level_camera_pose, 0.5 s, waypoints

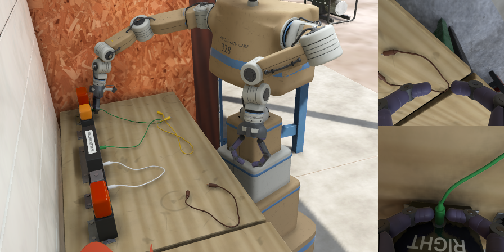R -506 803 1678, -30 95 -4, 31 6 -95, 14, tips 0 -17 129, 0 14 130. L 142 715 1029, -14 95 -27, 89 0 -46, 24, tips 0 21 130, 0 -20 131. Base. Camera 1631, -3 48 88, 100 6 0
R373701670470595496531506405014t500500500i500500500 L535679507486595473589500454024t500500500i500500500 B500500500

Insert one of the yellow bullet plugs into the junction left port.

R378695670470595496530506405024t500497501i500506500 L533679510486596476583498444024t500500499i500499500
